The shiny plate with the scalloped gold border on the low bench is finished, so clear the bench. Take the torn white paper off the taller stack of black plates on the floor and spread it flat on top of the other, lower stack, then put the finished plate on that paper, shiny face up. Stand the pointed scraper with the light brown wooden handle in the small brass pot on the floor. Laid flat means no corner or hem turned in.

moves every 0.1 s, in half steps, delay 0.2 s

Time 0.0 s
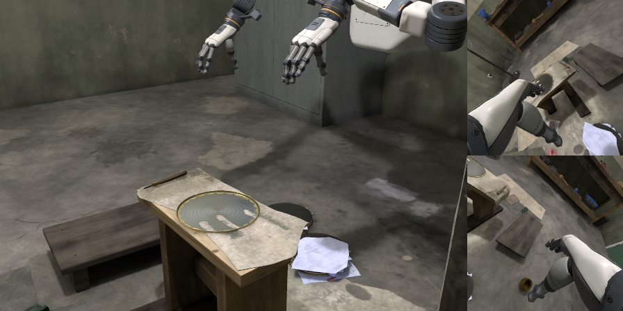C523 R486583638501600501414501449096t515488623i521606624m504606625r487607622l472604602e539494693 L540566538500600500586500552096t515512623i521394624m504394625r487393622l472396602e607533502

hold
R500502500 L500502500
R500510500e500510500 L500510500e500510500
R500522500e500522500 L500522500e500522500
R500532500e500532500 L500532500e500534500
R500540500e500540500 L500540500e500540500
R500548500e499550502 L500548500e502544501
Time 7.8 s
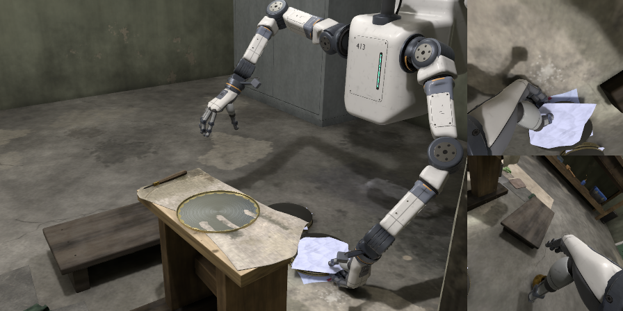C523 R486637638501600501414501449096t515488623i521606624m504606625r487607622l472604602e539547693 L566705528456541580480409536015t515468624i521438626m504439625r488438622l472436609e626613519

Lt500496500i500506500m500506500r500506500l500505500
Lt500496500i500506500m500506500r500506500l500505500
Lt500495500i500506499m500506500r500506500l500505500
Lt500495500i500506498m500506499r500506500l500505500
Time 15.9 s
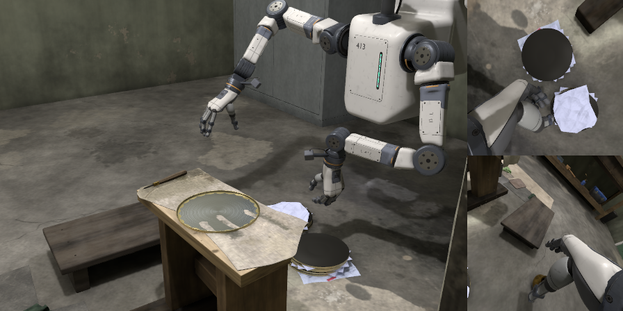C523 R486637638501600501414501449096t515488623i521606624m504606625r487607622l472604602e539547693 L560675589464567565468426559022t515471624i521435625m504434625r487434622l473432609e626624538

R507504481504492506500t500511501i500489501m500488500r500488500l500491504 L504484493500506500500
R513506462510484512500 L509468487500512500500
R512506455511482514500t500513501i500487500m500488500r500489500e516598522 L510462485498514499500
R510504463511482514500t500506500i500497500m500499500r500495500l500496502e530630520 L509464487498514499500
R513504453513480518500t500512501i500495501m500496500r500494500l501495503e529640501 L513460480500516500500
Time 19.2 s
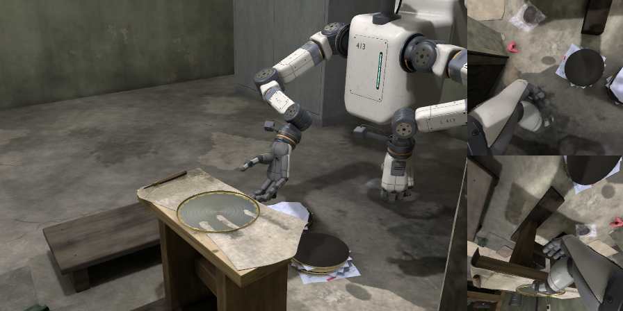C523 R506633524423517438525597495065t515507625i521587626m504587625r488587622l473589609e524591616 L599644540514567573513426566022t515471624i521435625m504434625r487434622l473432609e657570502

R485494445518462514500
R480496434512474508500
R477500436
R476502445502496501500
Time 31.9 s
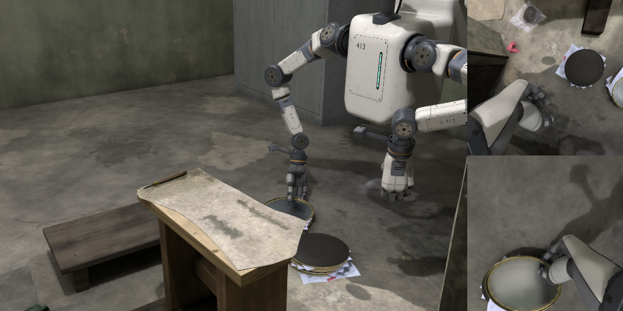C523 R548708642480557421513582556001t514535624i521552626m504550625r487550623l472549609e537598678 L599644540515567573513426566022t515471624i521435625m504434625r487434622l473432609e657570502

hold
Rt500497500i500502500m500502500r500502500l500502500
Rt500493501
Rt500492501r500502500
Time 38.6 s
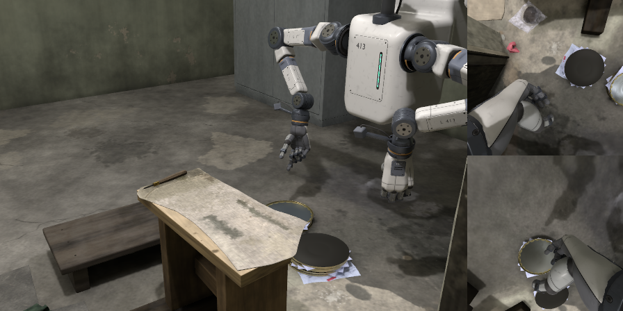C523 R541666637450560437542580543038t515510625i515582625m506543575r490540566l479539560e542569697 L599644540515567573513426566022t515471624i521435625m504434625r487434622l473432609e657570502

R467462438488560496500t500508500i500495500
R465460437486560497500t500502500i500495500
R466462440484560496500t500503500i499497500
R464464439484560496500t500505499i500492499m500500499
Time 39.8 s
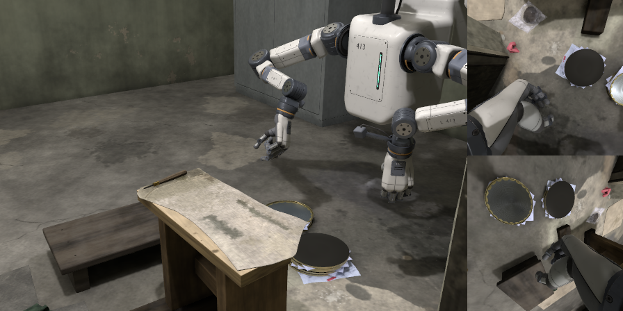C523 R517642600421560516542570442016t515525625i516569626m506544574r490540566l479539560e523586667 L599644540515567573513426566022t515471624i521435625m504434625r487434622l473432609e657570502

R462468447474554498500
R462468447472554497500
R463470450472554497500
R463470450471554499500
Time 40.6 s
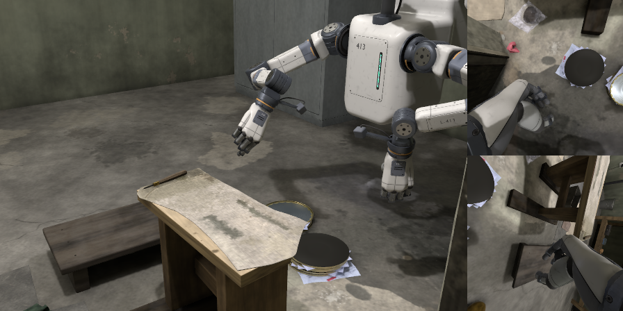C523 R501629578452576543477537410016t515525625i516569626m506544574r490540566l479539560e519591645 L599644540515567573513426566022t515471624i521435625m504434625r487434622l473432609e657570502

R464476457467552499500
R465476459464550500500
R466478460462550500500
R468480461462548500500
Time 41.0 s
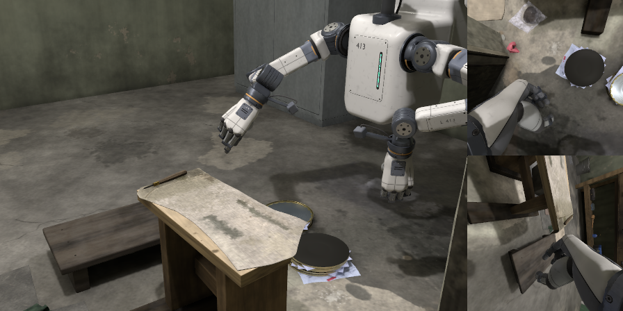C523 R494624568469587538443515419016t515525625i516569626m506544574r490540566l479539560e519591636 L599644540515567573513426566022t515471624i521435625m504434625r487434622l473432609e657570502

R469482464462548500500
R470482467462546500500
R472484467460546500500
R472486467459546501500
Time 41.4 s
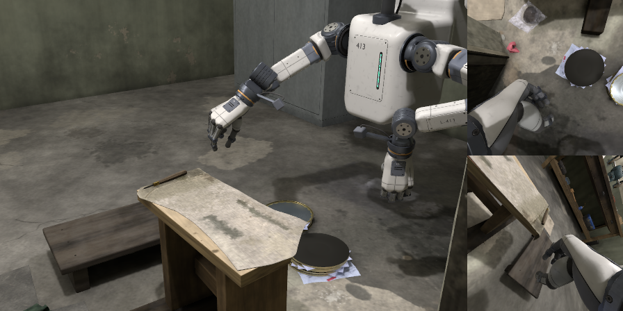C523 R487620559481596521417495444016t515525625i516569626m506544574r490540566l479539560e521593629 L599644540515567573513426566022t515471624i521435625m504434625r487434622l473432609e657570502

R473488470459544501500
R474488471457544500500e511506479
R475490474456542502500
R475492474454542501500
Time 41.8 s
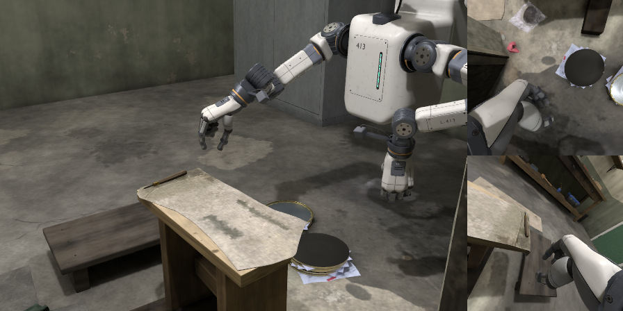C523 R481617551483599497404483479016t515525625i516569626m506544574r490540566l479539560e524595623 L599644540515567573513426566022t515471624i521435625m504434625r487434622l473432609e657570502

R477496475454542501500
R479496476453542503500
R481498477453540503500
R480500478452538502500
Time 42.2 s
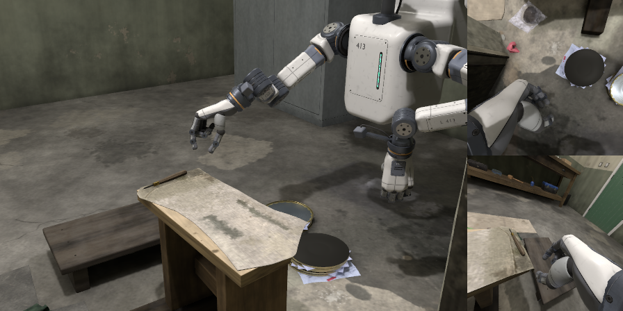C523 R476615544477592470403481517016t515525625i516569626m506544574r490540566l479539560e528597618 L599644540515567573513426566022t515471624i521435625m504434625r487434622l473432609e657570502

R481502479452536502500
R481504477453534503500
R476506472458532503500e515496472
R468516466472520501500e500476469
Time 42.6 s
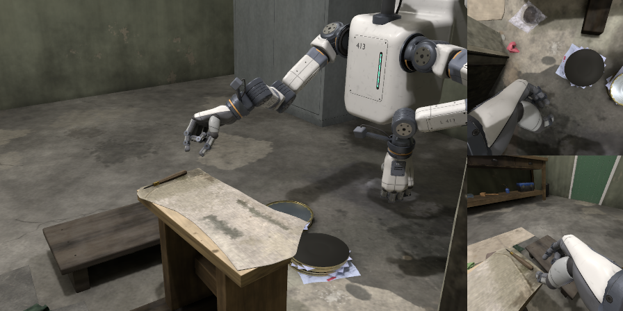C523 R471615538463577448413492549016t515525625i516569626m506544574r490540566l479539560e533600613 L599644540515567573513426566022t515471624i521435625m504434625r487434622l473432609e657570502

R461524462488508501500e490456468
R470518476e490464475
R487506491e497484489
hold
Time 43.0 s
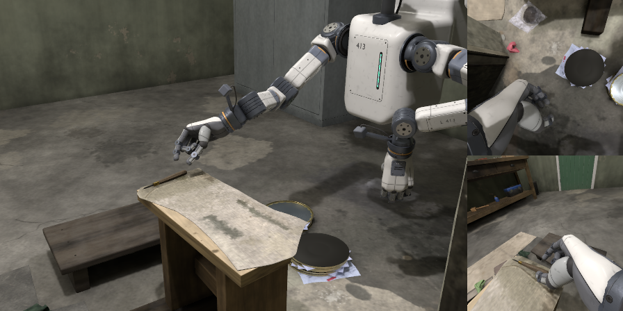C523 R463619531455567441421500561016t515525625i516569626m506544574r490540566l479539560e533596606 L599644540515567573513426566022t515471624i521435625m504434625r487434622l473432609e657570502

hold
R498514499500498500500e496500503
R497528496e495496502
R496530498e496494500
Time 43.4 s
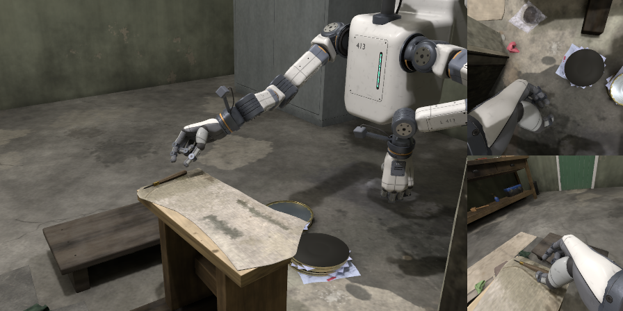C523 R463619530455567441420500560016t515525625i516569626m506544574r490540566l479539560e533594605 L599644540514567573513426566022t515471624i521435625m504434625r487434622l473432609e657570502

R498524499e498496499
R498518499e498498499
R498514499e498496499
R500512500e498496499
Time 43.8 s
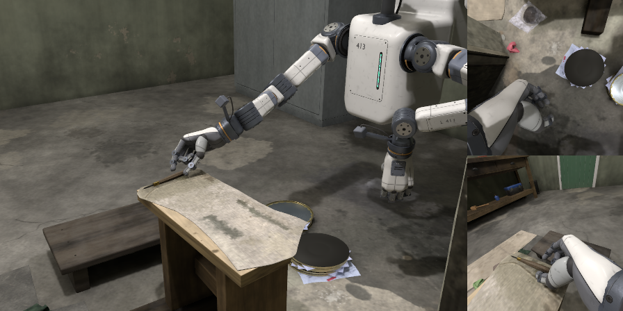C523 R462625530455567440420500560016t515525625i516569626m506544574r490540566l479539560e532593605 L599644540514567573513426566022t515471624i521435625m504434625r487434622l473432609e657570502

R500510500e497496501
R500508500
hold
Rt497500500
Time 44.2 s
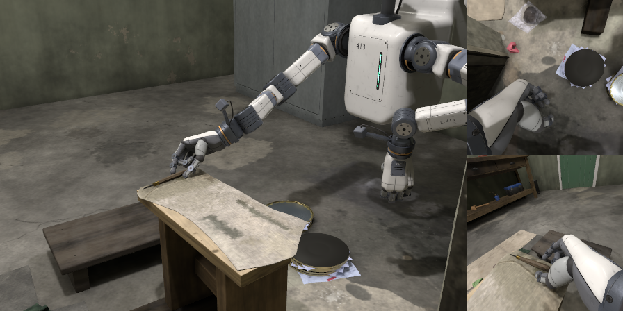C523 R462627530455566440420500560016t517525625i516569626m506544574r490540566l479539560e532592605 L599644540514567573513426565022t515471624i521435625m504434625r487434622l473432609e657570502

hold
Rt497505500i499494500
R500502500t498505500
R500500500t498505500i500494500
Rt498506500i501493500
Rt498506500i501494500
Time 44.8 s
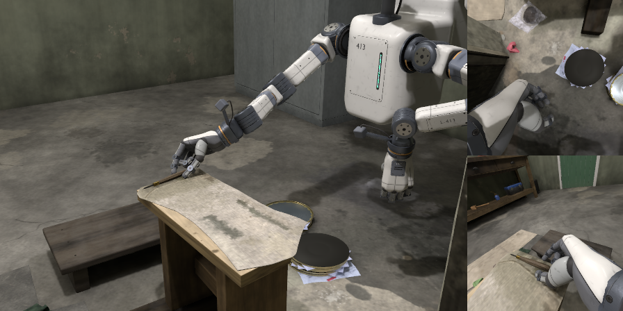C523 R462627530455566440420500560012t517527625i515565626m506544574r490540566l479539560e532592605 L599644540514567573513426566022t515471624i521435625m504434625r487434622l473432609e657570502

Rt498506500i501493500
Rt498507499i500493499m500499500
Rt499505498i501495498
Rt499509497i501492497m500500498r500501498l500501498
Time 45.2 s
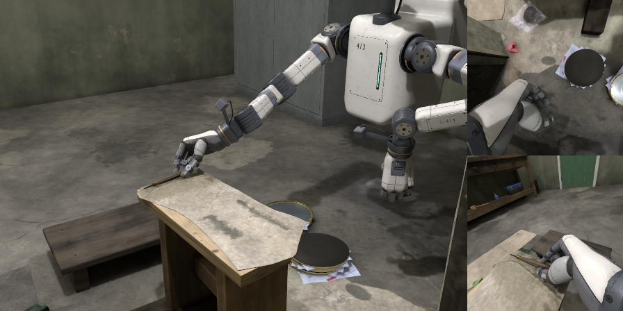C523 R462627530455567440420500560004t517532625i516559626m506544575r490540566l479539560e532592605 L599644540514567573513426566022t515471624i521435625m504434625r487434622l473432609e657570502

Rt499512496i502489496m500500497r500500497l501500497
Rt499508498i501493498m500500497r500500497l501501497
Rt499506498i501494498m500500497r500500497l501500497
Rm500500497r500500497
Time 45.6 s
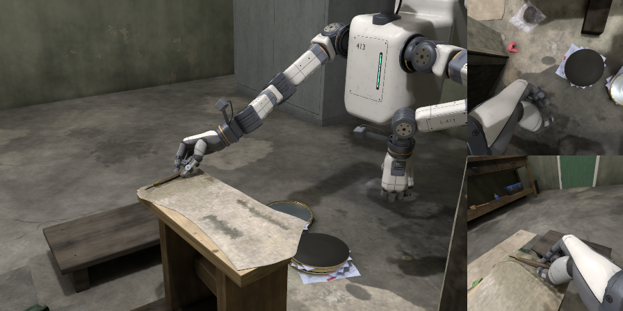C523 R462627530455567440420500560002t517533625i516557626m506544573r490540564l479539558e532592605 L599644540514567573513426566022t515471624i521435625m504434625r487434622l473432609e657570502

Rm500500497l500500498
Rm500500497r500501498l500501499
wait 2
R504492502
R505482503
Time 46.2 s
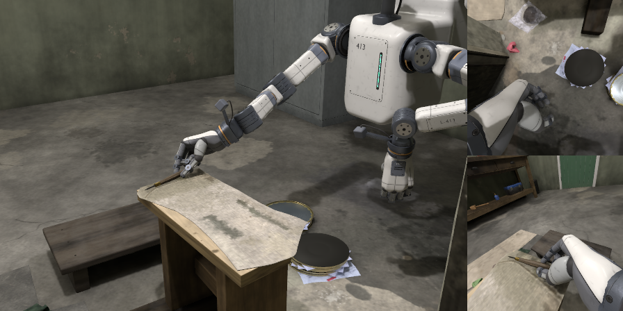C523 R462627530455567440420500560002t517533625i516557626m506544568r490541560l479540554e532592605 L599644540514567573513426566022t515471624i521435625m504434625r487434622l473432609e657570502

R504472505
R504468505
R507460504
R507456504
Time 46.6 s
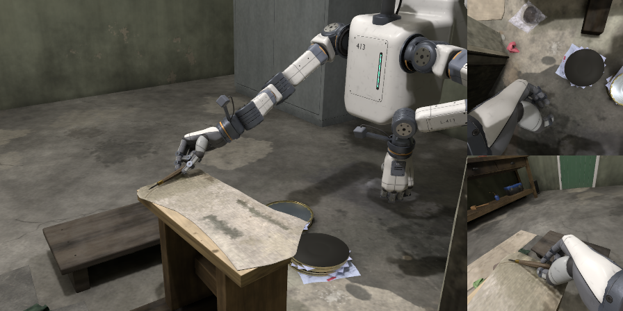C523 R463624530455567441420500560002t516533625i516557626m506544568r490541560l479540554e531592606 L599644540515567573513426565022t515471624i521435625m504434625r487434622l473432609e657570502

R504470505
hold
hold
hold
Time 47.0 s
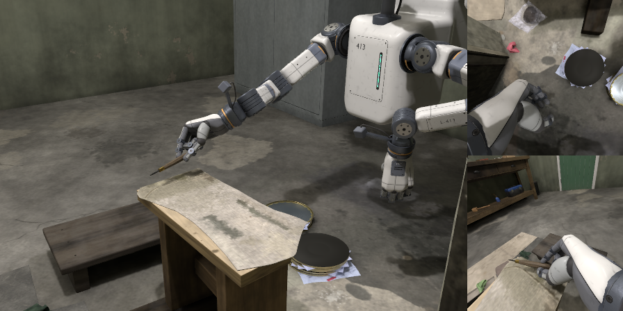C523 R464616531455567440420500560002t516533624i516557626m506544568r490541560l479540554e529591608 L599644540514567573513426566022t515471624i521435625m504434625r487434622l473432609e657570502

R501500498
hold
hold
hold
R522492527t502506498
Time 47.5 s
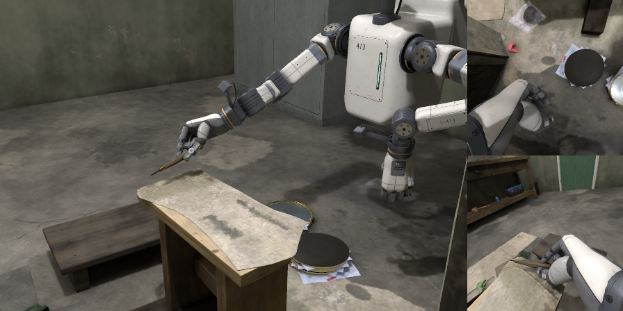C523 R464616531455567440420500560002t516533624i516557626m506544568r490541560l479540554e529591608 L599644540515567573513426566022t515471624i521435625m504434625r487434622l473432609e657570502

R542484558503498499500
R538486580519496498500t502507498m500500499l500500499e478522574
R524492589533494497500t500508498i501493497r499501499e474502568
R511498596539492495500t500509498i501492497m500500498r499501498l500501498
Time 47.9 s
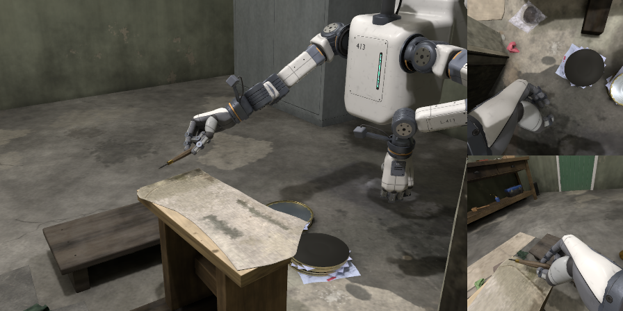C523 R470614539456568442419499559002t517533624i516557626m506544568r490541560l479540554e527595615 L599644540514567573513426565022t515471624i521435625m504434625r487434622l473432609e657570502

R504504601539492493500t501510498i502490497m500500497
R497508602537492494500t501511497i502489497r500501498l500501498
R491510601535492493500t501512497i502488496m500501498r500501498
R488514602533492492500t501512496m500501498e488484577
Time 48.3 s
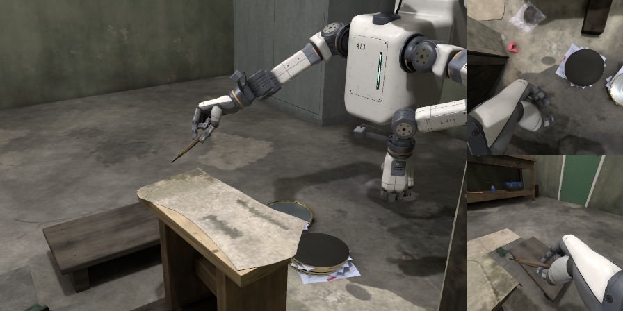C523 R472614561462583460416486552002t517534625i516557626m506544565r490542558l478541553e523595630 L599644540514567573513426565022t515471624i521435625m504434625r487434622l473432609e657570502

R489516600530492493500l500500499e492482577
R487518599530492493500t501510497i501490496r500501499e499484576
R486520598529494492500t501511497i502489496e504482572
R486522598527494491500t501508498i501492497
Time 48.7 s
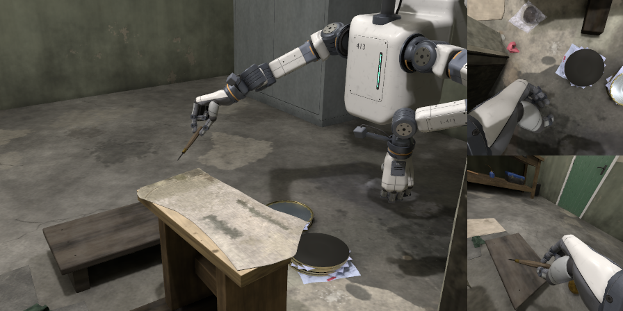C523 R470617584468592479412479543002t517534624i516557626m506545563r490543557l478542551e520593647 L599644540514567573513426565022t515471624i521435625m504434625r487434622l473432609e657570502

R486524596527492491500t501506499i501493498m500499501r500500501l501500501
R486526596527492491500i501494498m500499502r500499501
R486528594526494489500r500499502l501499502
R485530596526494489500t500506498m500500502
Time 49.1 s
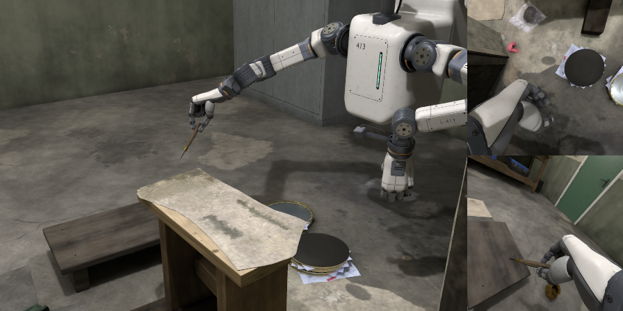C523 R468622606475597497408477533002t517534625i516557626m506545563r490543557l478542551e522589663 L599644540514567573513426566022t515471624i521435625m504434625r487434622l473432609e657570502

R486532594525492490500
R486536592526492489500i501493498r500500501l500500501
R486540594527492487500i501494498
R486542592525490486500i501493498m500500501e516474535
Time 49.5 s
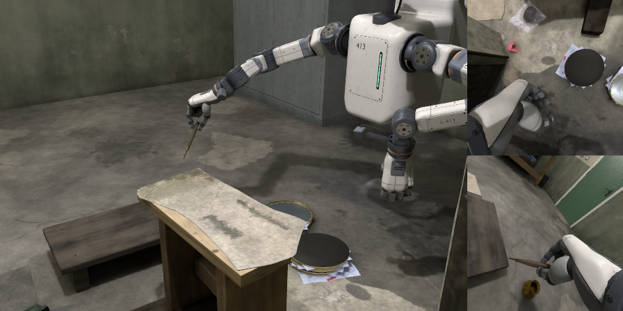C523 R465629628482597515405479523002t517534625i516558626m506544566r490542558l479541553e526584675 L599644540514567573513426565022t515471624i521435625m504434625r487434622l473432609e657570502

R487544590525490486500t501507498i501492497
R487548586528490485500t501509498i501491497m500500499r500500499l500500499
R488552579528490485500t501510497i502490496m500500498r500500498l500501498
R488554572526490484500t501511497i502489497m500500497
